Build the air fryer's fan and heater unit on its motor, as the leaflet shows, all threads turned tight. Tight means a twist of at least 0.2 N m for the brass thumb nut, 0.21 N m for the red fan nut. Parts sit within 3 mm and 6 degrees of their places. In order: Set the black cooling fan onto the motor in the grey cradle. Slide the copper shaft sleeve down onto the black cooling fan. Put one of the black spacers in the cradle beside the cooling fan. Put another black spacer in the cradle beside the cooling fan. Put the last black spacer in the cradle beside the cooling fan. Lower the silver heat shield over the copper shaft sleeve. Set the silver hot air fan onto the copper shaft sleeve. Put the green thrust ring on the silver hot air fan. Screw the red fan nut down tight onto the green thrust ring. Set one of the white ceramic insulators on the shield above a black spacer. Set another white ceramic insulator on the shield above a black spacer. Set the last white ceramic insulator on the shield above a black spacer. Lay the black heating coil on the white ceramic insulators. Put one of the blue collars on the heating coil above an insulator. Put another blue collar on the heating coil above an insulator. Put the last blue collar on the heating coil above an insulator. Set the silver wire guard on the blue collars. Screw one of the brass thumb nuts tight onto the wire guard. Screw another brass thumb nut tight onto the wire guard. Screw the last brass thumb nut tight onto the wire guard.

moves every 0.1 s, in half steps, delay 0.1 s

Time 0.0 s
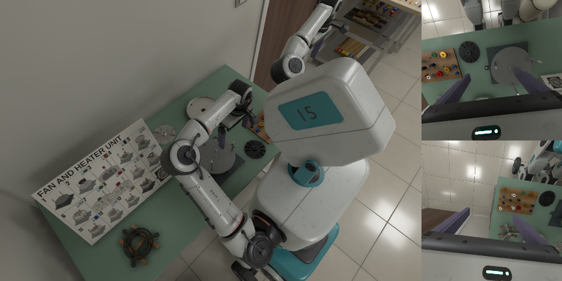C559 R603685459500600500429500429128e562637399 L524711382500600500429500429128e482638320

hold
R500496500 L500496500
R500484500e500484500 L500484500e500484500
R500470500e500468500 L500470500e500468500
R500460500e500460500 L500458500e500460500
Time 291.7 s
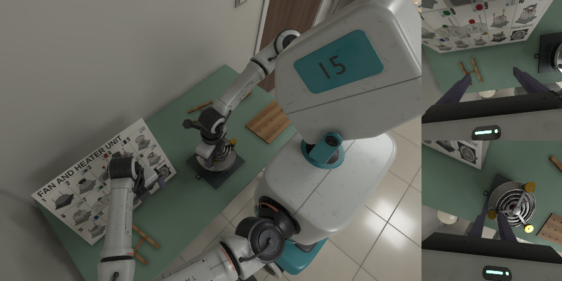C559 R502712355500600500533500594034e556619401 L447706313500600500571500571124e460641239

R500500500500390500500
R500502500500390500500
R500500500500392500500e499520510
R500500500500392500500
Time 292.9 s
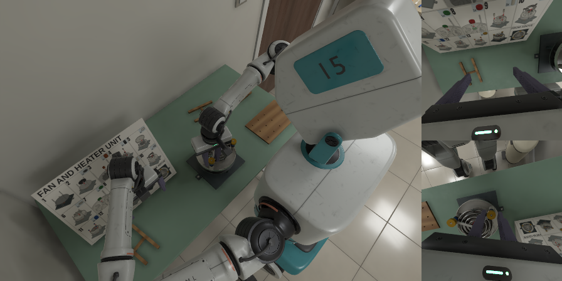C559 R502712354500600500414500450034e555632407 L447706313500600500571500571124e460641239

R500500500500390500500
R500500500502390500500
R500500500502390500500e498504498
R500502500500398500466
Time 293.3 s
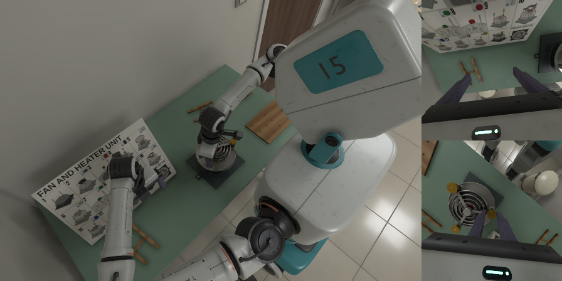C559 R502712355500600500480500402034e555636408 L447706313500600500571500571124e460641239

R500500500500438500500
R500500500500478500500
hold
hold
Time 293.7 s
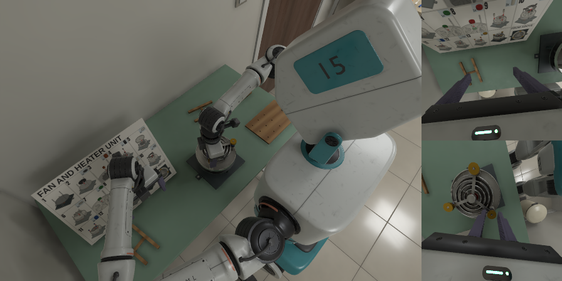C559 R502712355500600500529500404024e555637408 L447706313500600500571500571124e460641239

hold
hold
hold
R500500500500548500500
R500500500500594500500
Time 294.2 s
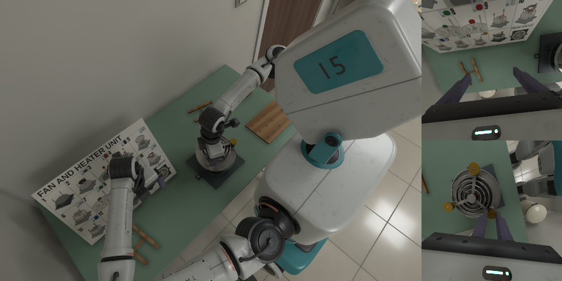C559 R502712355500600500524500403024e555637408 L447706313500600500571500571124e460641239

R500500500500608500500
R500500498500610500500
R500500498500610500500
R500500498500610500500e499482494
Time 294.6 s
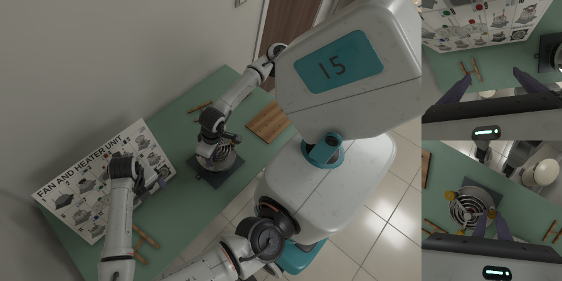C559 R502712355500600500436500423024e555634407 L447706313500600500571500571124e460641239

R500500498500610500500
R500500498500610500500
R500500498500610500500
R498500498500610500500e501478492
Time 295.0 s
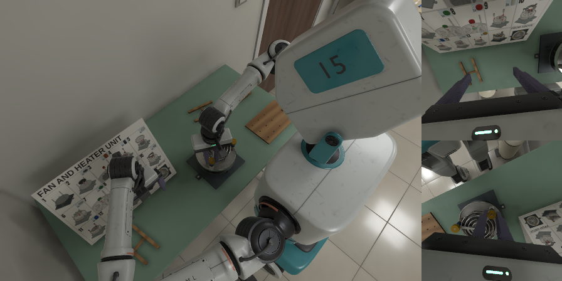C559 R502712355500600500400500497024e555631406 L447706313500600500571500571124e460641239

R498500498500610500500
R498500498500610500500
R498500498500610500500
R498500498500610500500
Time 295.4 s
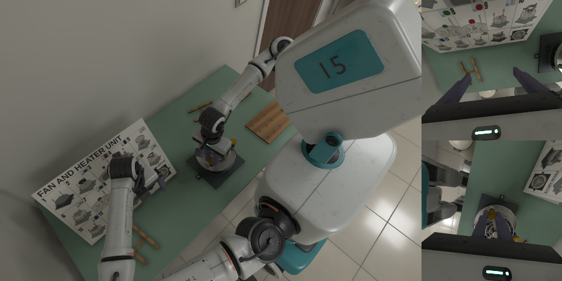C559 R502712355500600500432500573024e555626404 L447706313500600500571500571124e460641239

R498500498500610500500e500474486
R496500498500610502500
R496500498500610502500
R496500498500610502500
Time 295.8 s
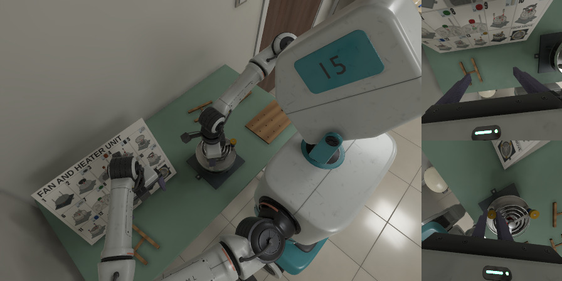C559 R502712355500600500510500600024e556621402 L447706313500600500571500571124e460641239

R496500498500610502500
R496500500500610500500e502468478
R496500500500610500500
R498500500502610502500
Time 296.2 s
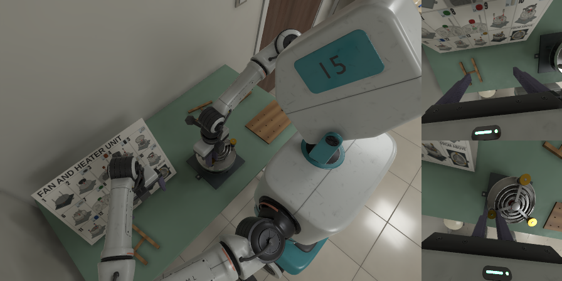C559 R502712355501600499574500567024e556616399 L447706313500600500571500571124e460641239

R498500500502608500500
R498500500502610500500
R498500500502610500500
R498500500500602500510
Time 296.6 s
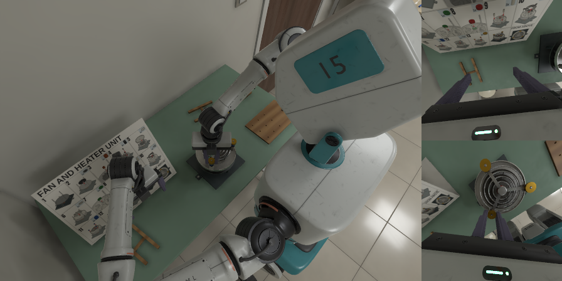C559 R502712355500600500599500489024e556610393 L447706313500600500571500571124e460641239

R498500500500562500500
R498500500502520500500
hold
R502500500500492500500
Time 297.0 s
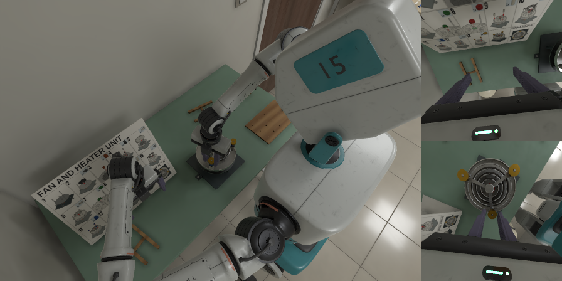C559 R501712355500600500588500452034e557606388 L447706313500600500571500571124e460641239

R502500500500454500500
R500500500500412500500
R500502502500394500500
R500502502500390500500
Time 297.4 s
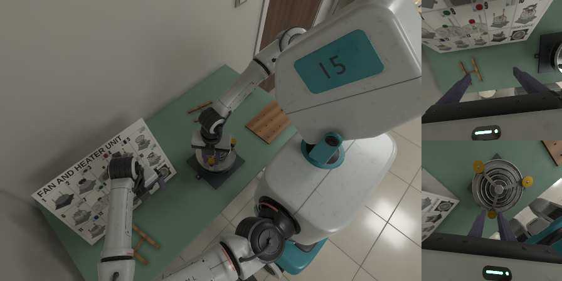C559 R502712355500600500600500496034e556609391 L447706313500600500571500571124e460641239

R500500500500390500500
R500500498500390500500
R500500500500390500500
R500500500500390500500
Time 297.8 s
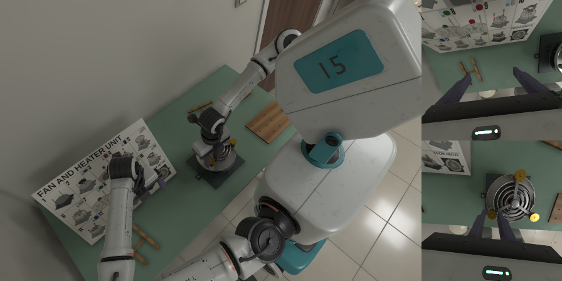C559 R502712355500600500561500579034e556617399 L447706313500600500571500571124e460641239

R500500500500390500500
R500500500500392500500
R500500500500392500500e499518510
R500500500500390500500
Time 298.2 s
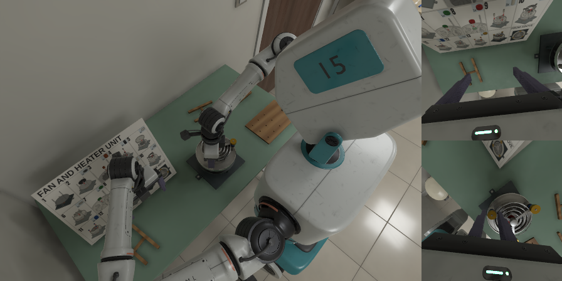C559 R502712355500600500482500598034e555623402 L447706313500600500571500571124e460641239

R500500500500390500500
R498500500500390500500
R500500500500390500500
R500500500500390500500
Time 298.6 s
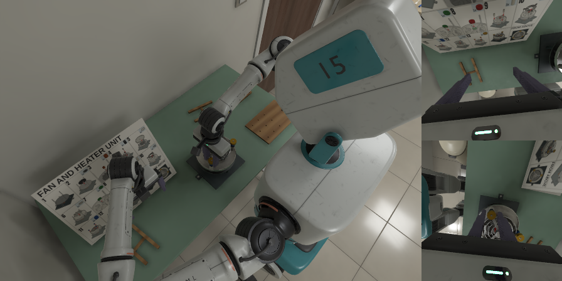C559 R502712355500600500420500560034e555627404 L447706313500600500571500571124e460641239

R500500500500390500500
R500500500500392500500
R500500500500392500500e498512502
R500502500500390500500
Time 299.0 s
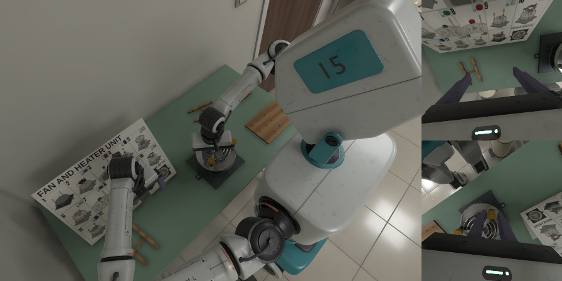C559 R502712355500600500402500480034e555631406 L447706313500600500571500571124e460641239

R500500500500390500500
R500500500500390500500
R500500500502390500500
R500500500502390500500
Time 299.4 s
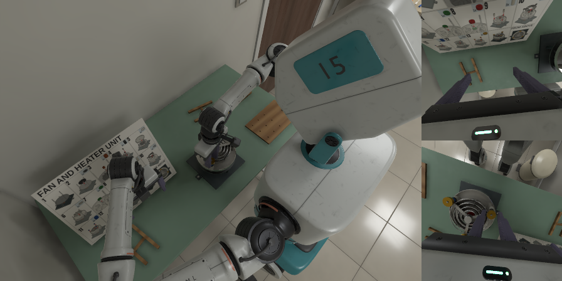C559 R502712355500600500450500413034e555635407 L447706313500600500571500571124e460641239

R500500500500390500500
R500500500500398500466e500506502
R502500500500438500500
R500500500500480500500
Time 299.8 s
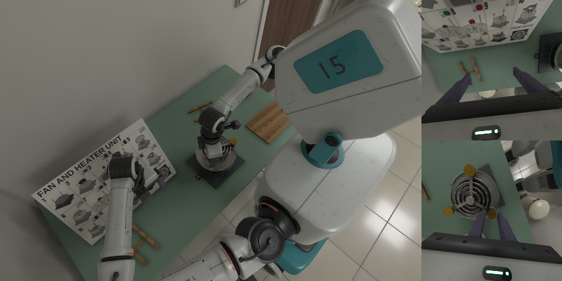C559 R502712355500600500527500404034e555637408 L447706313500600500571500571124e460641239

hold
hold
hold
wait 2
R500500500500546500500
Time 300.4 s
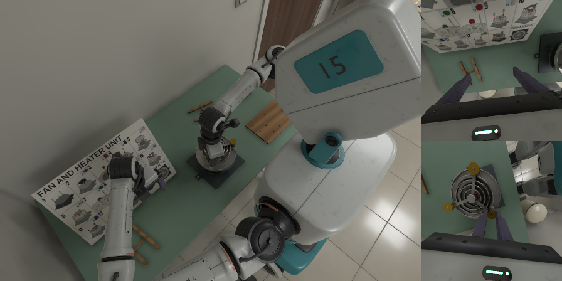C559 R502712355500600500528500404024e555637408 L447706313500600500571500571124e460641239

R500502500500594500500
R500502500500608500500
R500500498500608500500
R500502498500610500500e499482494
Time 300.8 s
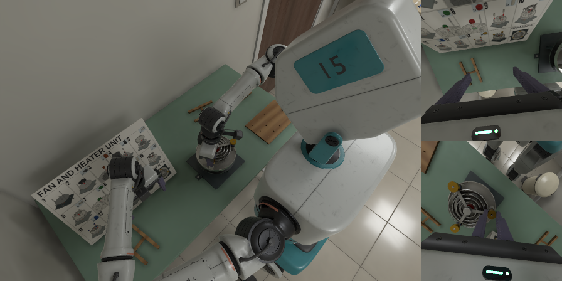C559 R502712355500600500453500412024e555636407 L447706313500600500571500571124e460641239

R500502498500610500500
R500502498500610500500
R500502498500610500500
R500502498500610500500
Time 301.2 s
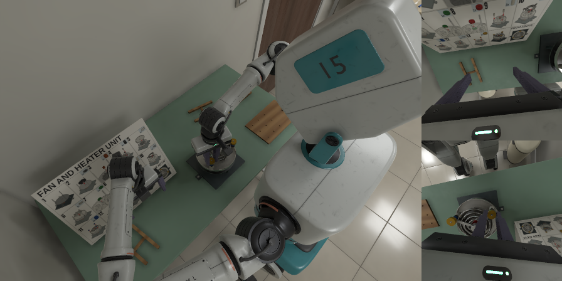C559 R502712355500600500406500467024e555633407 L447706313500600500571500571124e460641239

R498502498498608500500e499482492
R498502498498608500500
R498502498500610500500
R498502498500610500500
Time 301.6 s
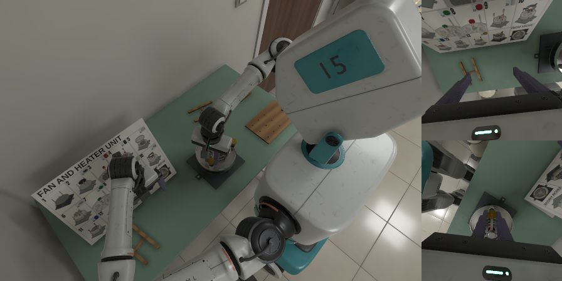C559 R502712355500600500412500548024e555629405 L447706313500600500571500571124e460641239

R498502498500610502500
R498502498500610502500e501474488
R496500498500610502500
R496502498500610500500
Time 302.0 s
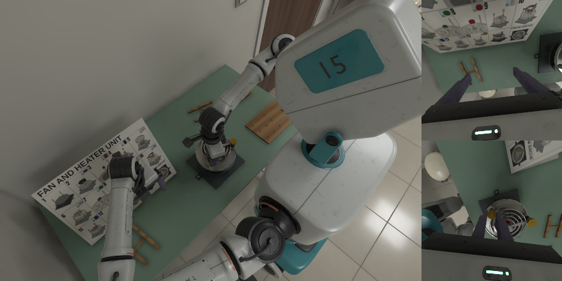C559 R502712355500600500478500597024e555624403 L447706313500600500571500571124e460641239

R496502498500610500500
R496502498500610502500
R496502500502608502500e502468478
R496502500502608500500
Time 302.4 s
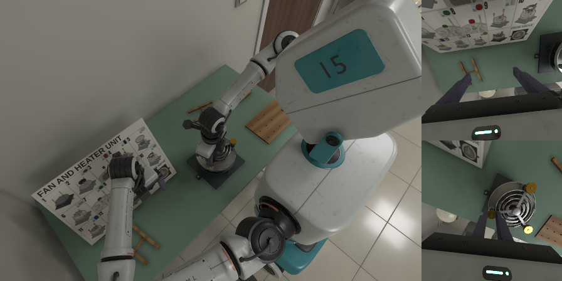C559 R502712355500600500566500575024e556617399 L447706313500600500571500571124e460641239

R496500500500610500500
R498500500500610500500
R498502500502610500500
R498502500502610500500
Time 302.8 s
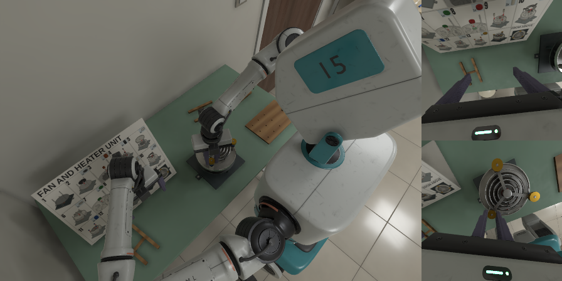C559 R502712355500600500599500511024e556613396 L447706313500600500571500571124e460641239

R498502500502602500510
R498500500500562500500
R498500500500522500500
hold
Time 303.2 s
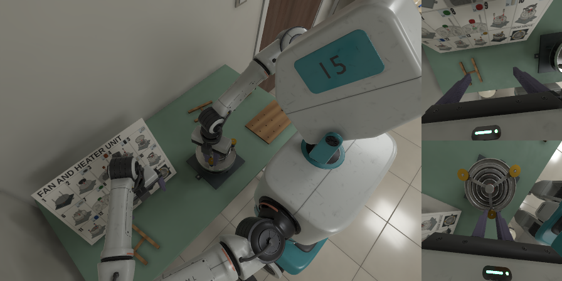C559 R502712355500600500588500453024e556607390 L447706313500600500571500571124e460641239

hold
hold
R502502500500490500500
R502502500500452500500
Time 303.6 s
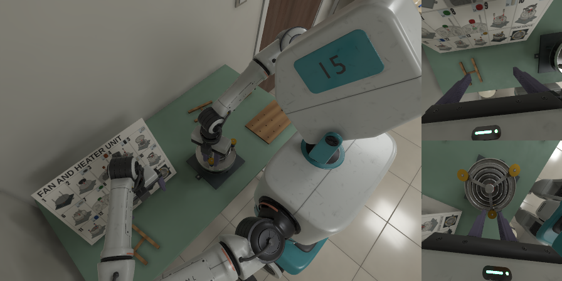C559 R502712355500600500588500453034e556607390 L447706313500600500571500571124e460641239

R500500500500410500500
R500500500500392500500
R498500502500390500500
R500500500500388500500
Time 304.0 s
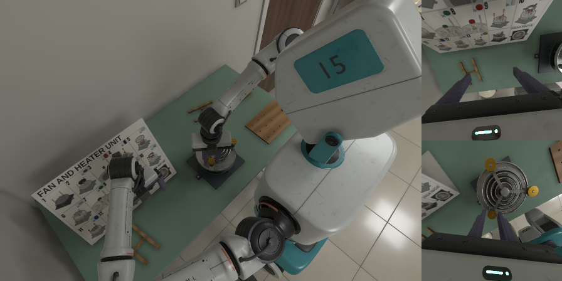C559 R502712355500600500598500519034e556612395 L447706313500600500571500571124e460641239

R500500500500388500500
R500500500500390500500e500522516
R500500500500390500500
R500500500500390500500
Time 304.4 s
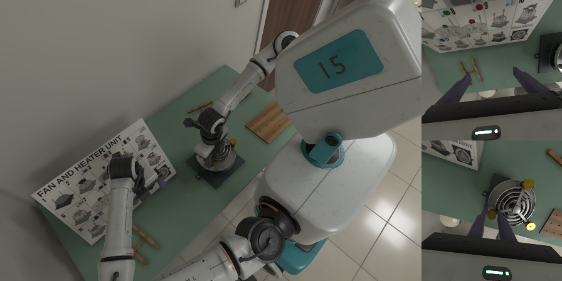C559 R502712355500600500550500586034e555618399 L447706313500600500571500571124e460641239

R500500500500390500500
R500500500498388500500
R500500500498388500500
R500500500500390500500
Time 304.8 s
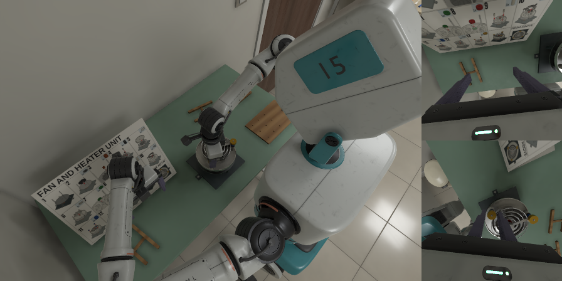C559 R502712355500600500467500595034e555624403 L447706313500600500571500571124e460641239

R500500500500390500500e499514506
R500500500500388500500
R500500500500388500500
R500502498500390500500
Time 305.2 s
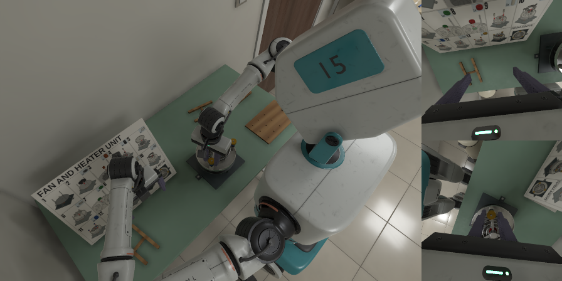C559 R502712355500600500407500537034e555628405 L447706313500600500571500571124e460641239

R500500500500390500500
R500500500500388500500
R500500500500388500500
R500500500500390500500
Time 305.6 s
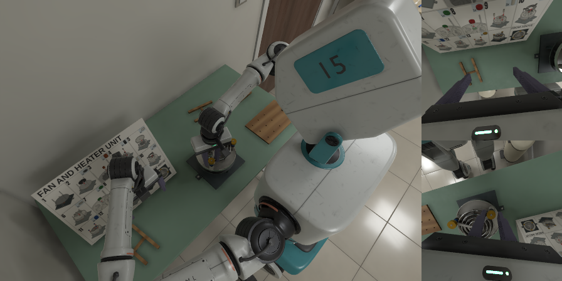C559 R502712355500600500411500454034e555633407 L447706313500600500571500571124e460641239

R500500502500398500466e500508502
R500502500500436500500
R500500500500478500500
hold
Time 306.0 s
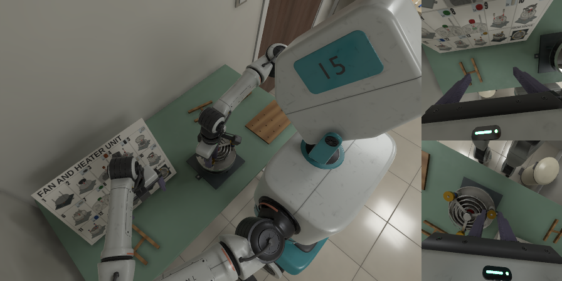C559 R502712355500600500453500412025e555635407 L447706313500600500571500571124e460641239

hold
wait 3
R500500498500550500500
R500500498500600500500
R500500498500614500500
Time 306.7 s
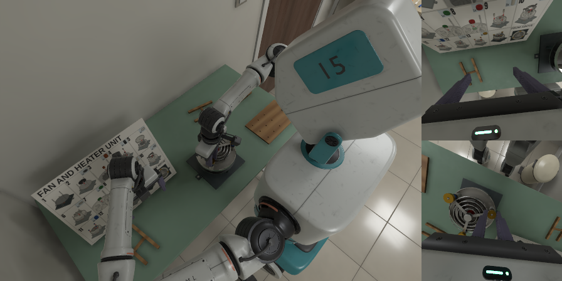C559 R502712355500600500440500420024e555635407 L447706313500600500571500571124e460641239

R500500498500616500500
R500500498500618500500e501478494
R500500496500618500500
R498500496500616500500
